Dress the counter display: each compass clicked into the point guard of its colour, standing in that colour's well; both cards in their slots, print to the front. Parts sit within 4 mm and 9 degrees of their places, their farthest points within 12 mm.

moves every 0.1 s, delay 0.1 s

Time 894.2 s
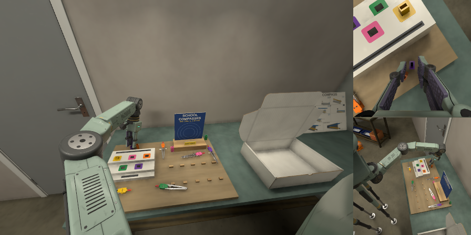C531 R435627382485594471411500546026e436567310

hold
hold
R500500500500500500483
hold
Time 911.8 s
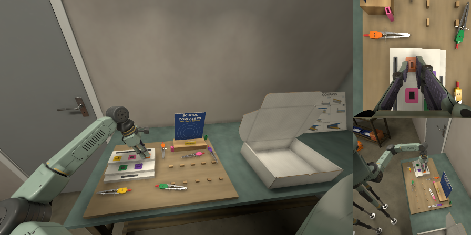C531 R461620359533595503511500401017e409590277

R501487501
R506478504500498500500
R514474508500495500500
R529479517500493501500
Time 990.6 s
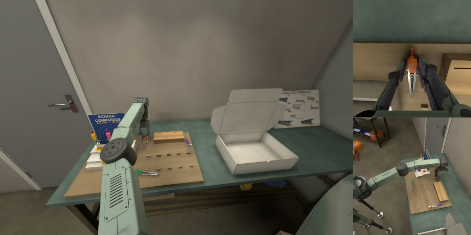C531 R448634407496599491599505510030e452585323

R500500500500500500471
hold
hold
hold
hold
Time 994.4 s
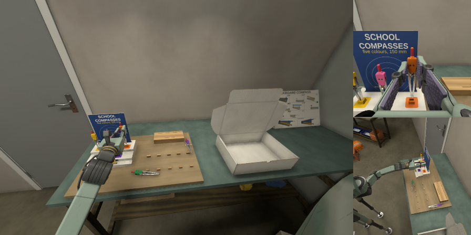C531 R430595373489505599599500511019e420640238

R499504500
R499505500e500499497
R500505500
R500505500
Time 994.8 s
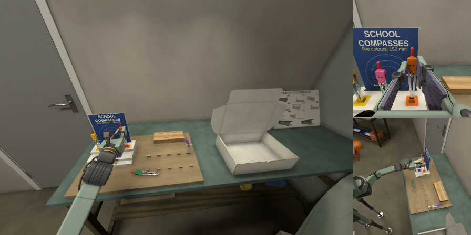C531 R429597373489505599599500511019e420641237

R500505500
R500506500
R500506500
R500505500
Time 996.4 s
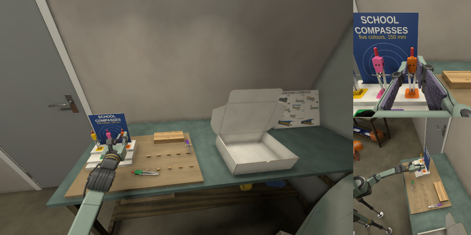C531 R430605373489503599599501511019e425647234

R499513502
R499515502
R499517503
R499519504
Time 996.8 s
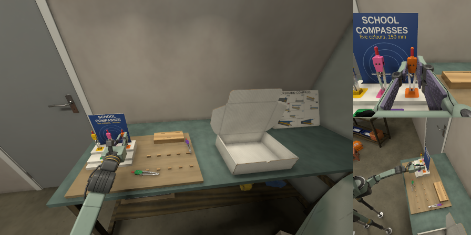C531 R430606373490501599599501510019e427649233

R499502502499500500500
hold
hold
R500502500500500500500
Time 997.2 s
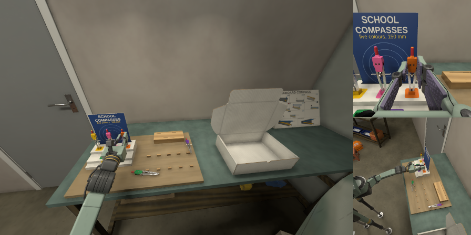C531 R430605372490501599599501510019e427649233

hold
hold
R500500500500500500500
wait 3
R500501500500500500510
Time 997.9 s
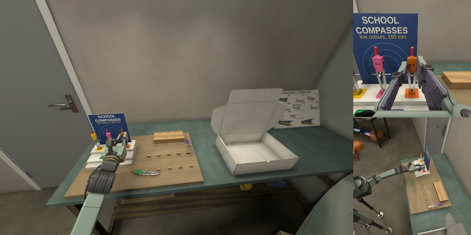C531 R430605372490501599599501510019e428649233

hold
hold
hold
hold
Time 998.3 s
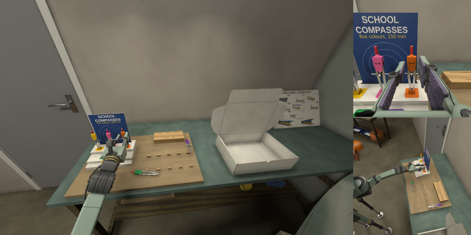C531 R430606372490501599599501510030e428649233

hold
hold
hold
hold
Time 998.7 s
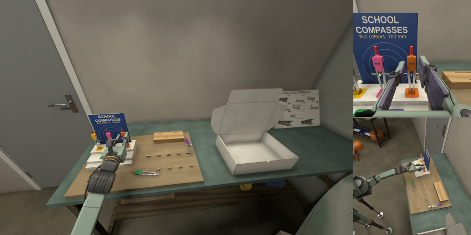C531 R430606372490501599599501510030e428649233

hold
hold
R500499494
R501498487499500500500
R502497480
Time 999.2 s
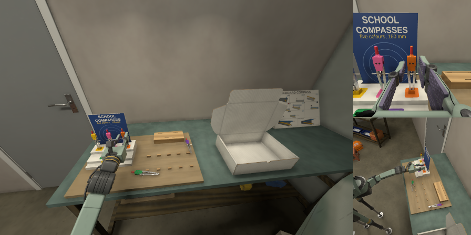C531 R430605371490501599599501510030e428649232

R504496476499500500500
R508496477495500499500e495491483
R514498483489500498500e483480493
R524502494481500498500
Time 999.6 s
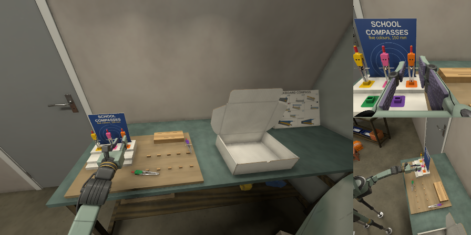C531 R432604362490504599599500510030e428648224

R534505505475500497500
R545506514472500497500e457443566
R552507520472500497500e466437583
R555507524474500497500e483442590
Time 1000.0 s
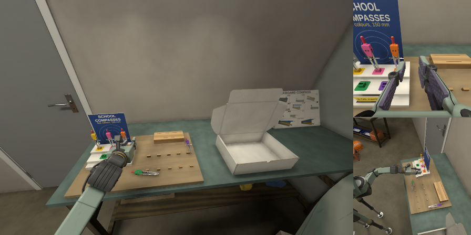C531 R446605363491538592599500510030e413630240

R556508526476500497500e501447591
R555507527478500497500e516457585
R556507528478500498500
R556508528478500498500
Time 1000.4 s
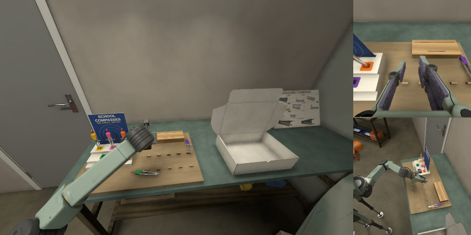C531 R470609374493569572599499511030e412607278

R557509528478500497500
R556510527478500497500e547465557
R556511527476500497500e552458552
R553511527475500497500e558464545
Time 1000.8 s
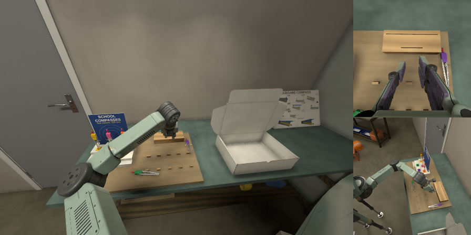C531 R495613386495589545599500511030e431592308

R547513524475500497500e564474539
R538515518476500497500e561482530
R528516513479500497500e553488520
R516515508486500497500e536491512
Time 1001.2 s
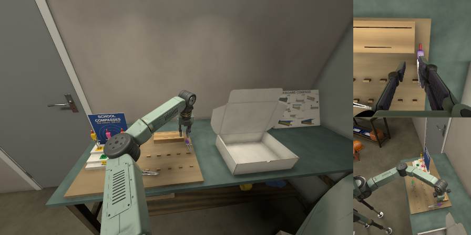C531 R516618395499600507599500512030e458579326

R507514504494500498500
R501509502498500499500
hold
hold
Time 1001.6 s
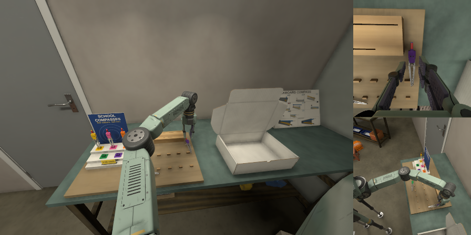C531 R521623398502600492599499512030e469577329

hold
R500507500499500500500
R500513500498500501500
R499520500498500501500
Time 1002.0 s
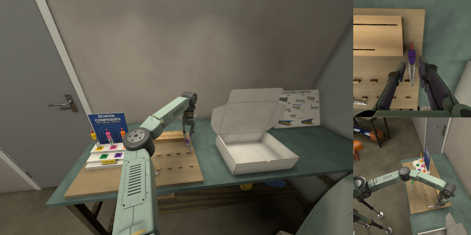C531 R520624398502600492599499512030e469578329

R499523500498500500500
R499519500
R500513500
hold
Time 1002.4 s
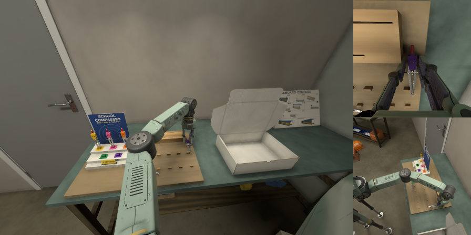C531 R520633397501599489599500512030e470582330

R500502500
hold
hold
R500501500500500500470
hold
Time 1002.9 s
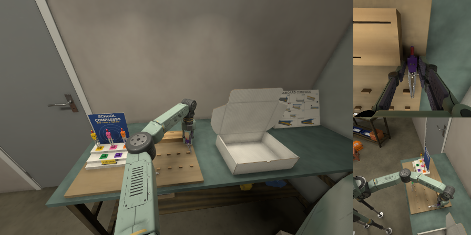C531 R520634398501599489599500512029e470583330

hold
hold
hold
hold
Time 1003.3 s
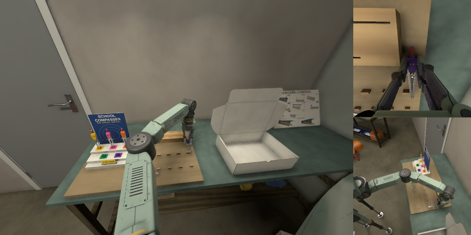C531 R520634398501599489599500512020e469583330

hold
hold
hold
hold
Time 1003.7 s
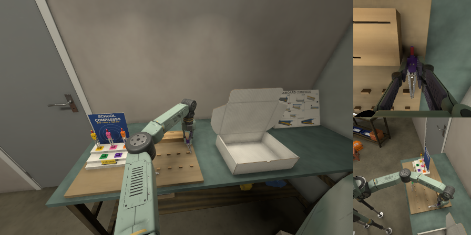C531 R520634398501599489599500512019e469583330

R499494500
R499486500
R500473500
R497464499
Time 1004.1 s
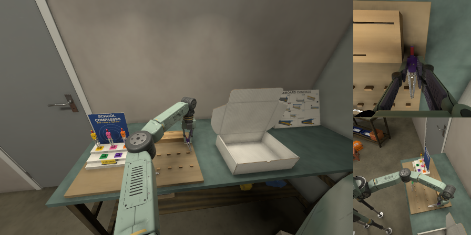C531 R520630397501599489599500512019e470581330

R480464491e482475492
R461467482502500500500e458479484
R448475477507500501500e438488472
R445481475514500501500e430493463
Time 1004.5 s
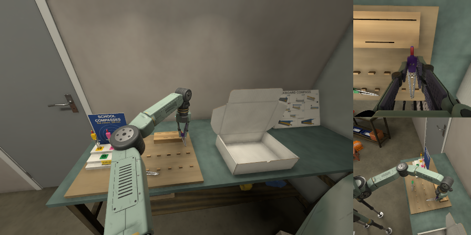C531 R509615393501600493599500512019e461573326

R444484475520500502500e427497452
R442486474524500503500
R443487474525500503500
R444488475525500503500
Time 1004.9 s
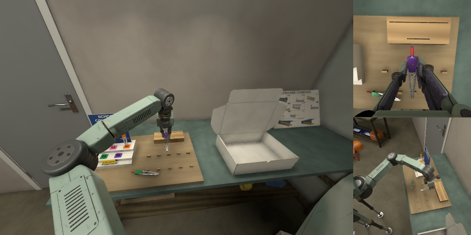C531 R484609382497597525599500512019e430571306

R444489475524500503500e452518427
R444489475524501503500
R443489476525501503500
R442489476527500503500
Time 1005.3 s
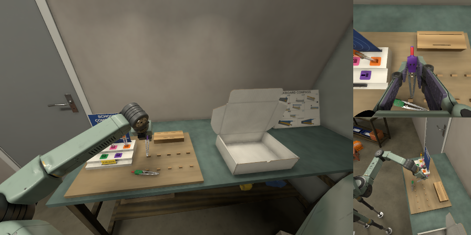C531 R459603371493580559599500511019e408578274

R445490478528500503500
R449491481528500503500
R455493485528500503500
R461495488528500503500
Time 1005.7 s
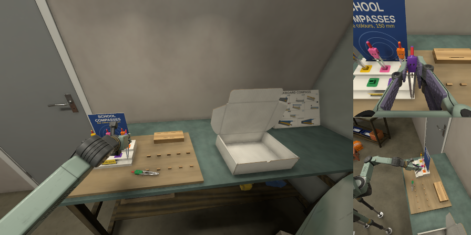C531 R436599362491548587599500511019e403600238

R469497493526499503500
R475500497523499503500
R484504502515500502500
R491506505508500501500
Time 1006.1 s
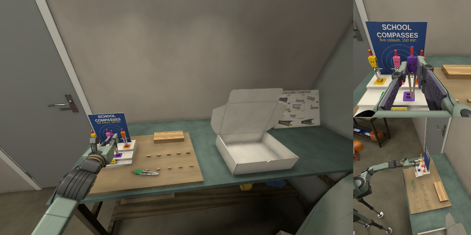C531 R423598359489514598599500511019e415628220

R496505504
R499502502501500500500
hold
R500500500
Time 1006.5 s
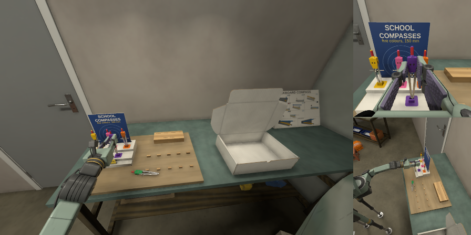C531 R422600361489509599599500511019e418634219

hold
R499502500
R499503500
R499505500
R500505500
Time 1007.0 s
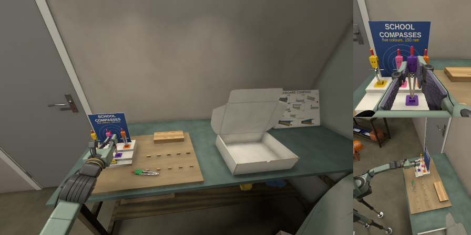C531 R421600361489509599599500511019e419634219

R500505500e502502498
R501506500e502502498
R500506500e503502498
R500505500e503503499
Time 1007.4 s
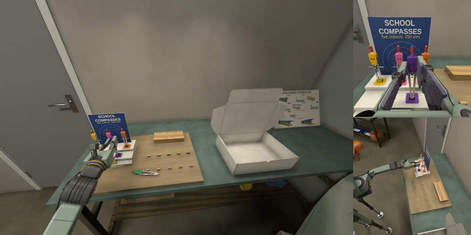C531 R421603361489509599599500511019e420635218

R500505500e502503499
R500506500e502503499
R500507500e503503499
R499509501e503503499
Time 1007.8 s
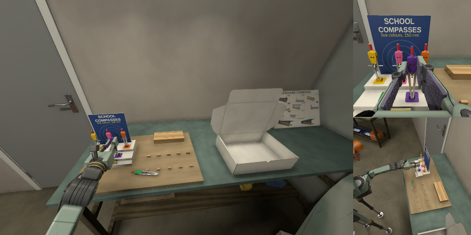C531 R421604361489508599599500511019e421637218

R499512501e502503499
R499514502e502503499
R499516503e502502499
R499519503e501501499
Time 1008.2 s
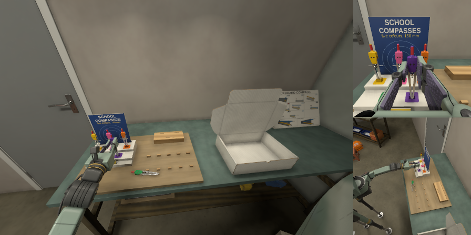C531 R421605361489506599599501511019e422639218

R499502501499500500500e499500500
Re498498501
hold
R500501500500500500500
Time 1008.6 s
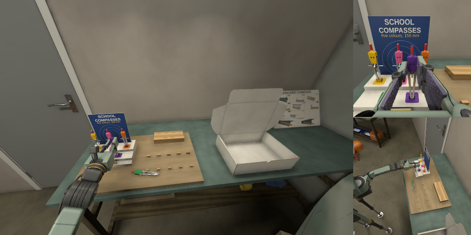C531 R422605360490506599599501510019e422639217

hold
hold
R500496500
R500491500
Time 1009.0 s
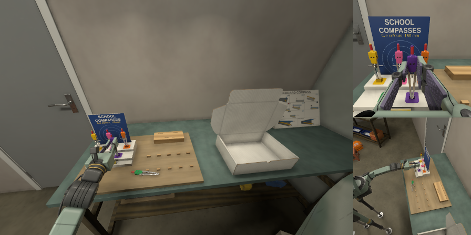C531 R421605360490506599599500510019e423639217

R501488500
R500489500
R500493500
hold
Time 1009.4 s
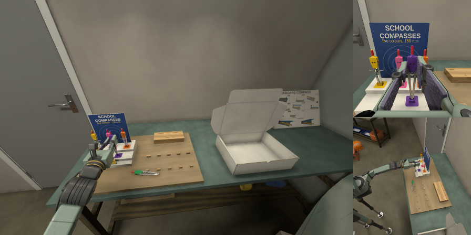C531 R421600360490506599599501510019e421637218

hold
hold
R500501500501500500500
R500502500502500500500
R499503499503499500500
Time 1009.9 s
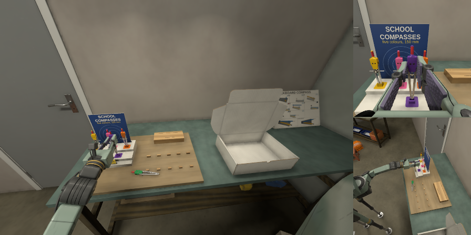C531 R422600360490505599599500510019e421637219

R499503498504499500500
R500504499503500500500e507507496
R500505500e503502497
R500505500e502502498
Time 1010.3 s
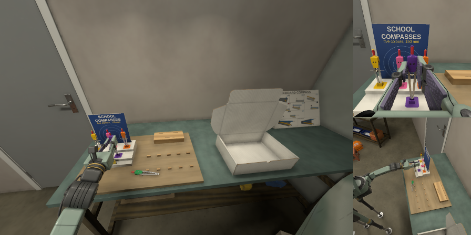C531 R421602360489501599599500511019e424641218

R500506500e502503498
R500506500e503503498
R500506500500500500500e503502498
R500505500e502502498
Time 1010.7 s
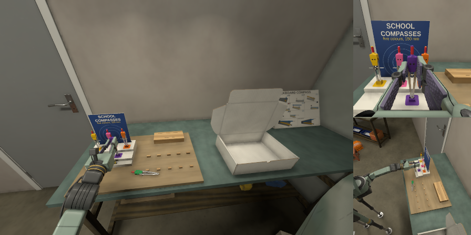C531 R421604360489500599599500511019e425642217

R500505500e502502498
R500505500e502502498
R500506500e502502498
R500506500e502502498
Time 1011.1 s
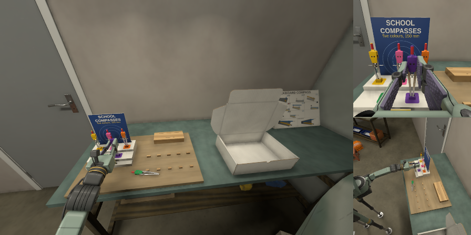C531 R421606360489500599599500511019e426643216

R500505500e502502498
R500505499e503502498
R500506500e503502498
R500506500e502502498
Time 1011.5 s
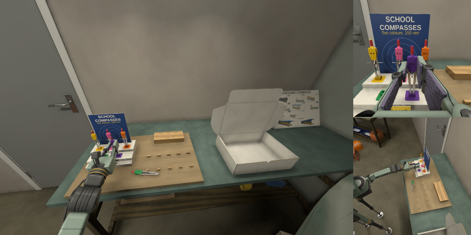C531 R421609360489500599599500511019e428644216

R500505500e502502498
R500506500
R500508500
R499510500e506508501
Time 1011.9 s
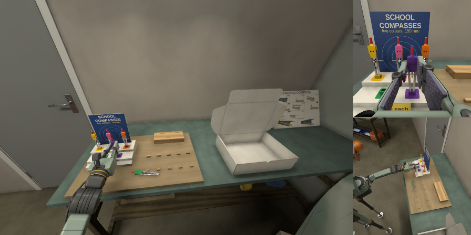C531 R421610360489499599599500511019e429646215

R499512501e508509502
R499514502
R499516502
R499518503
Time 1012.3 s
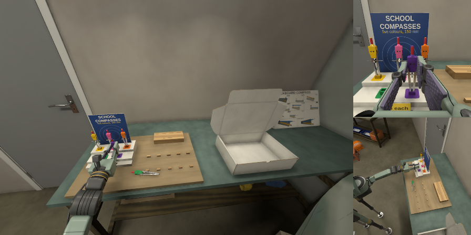C531 R421611360489497599599501511019e432649216

R499502501500500500500
hold
hold
R500502501499500500500
